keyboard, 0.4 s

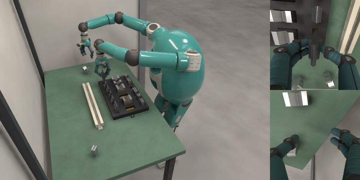R -393 810 1482, 0 100 0, -81 0 58, 70, tips 0 -44 145, 12 43 147, -12 43 147. L -235 817 1208, -1 100 0, -93 -1 -37, 17, tips 0 17 144, 12 -18 146, -12 -18 146. Base. Camera 926, 0 62 78, 100 1 0

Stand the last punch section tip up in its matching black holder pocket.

L> a1 f29 i1 l2 x15
